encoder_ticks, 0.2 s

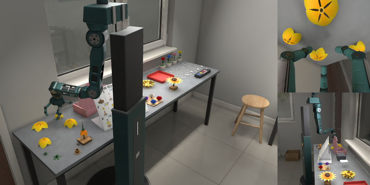R joints -19 2 96 -29 -87 -78, 439 94 102, 22 26 -94, -22 95 21, 72, tips 0 -44 152, 39 22 152, -38 22 152. Torso joints 790. Base. Camera -724 1050 996, 41 -79 -46, -89 -46 0
1831,2067,3139,1714,1057,1159,72,0,-44,152,39,22,152,-38,22,152,790,0,0,2048

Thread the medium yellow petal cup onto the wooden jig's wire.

1867,2125,3043,1650,1118,1024,73,0,-45,152,39,23,152,-39,22,152,790,0,0,2048
